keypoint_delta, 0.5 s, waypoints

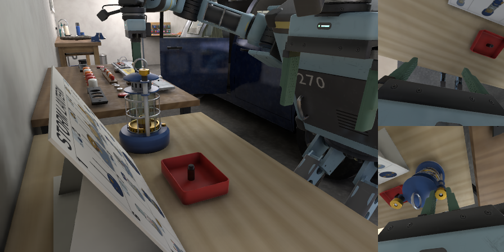R -154 114 804, 0 100 0, -29 0 96, 25. L 184 111 355, 0 100 0, -48 0 88, 110. Base. Camera 349, 0 36 93, 100 0 0

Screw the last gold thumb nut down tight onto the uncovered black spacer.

R500500500472500530528500470 L500500500
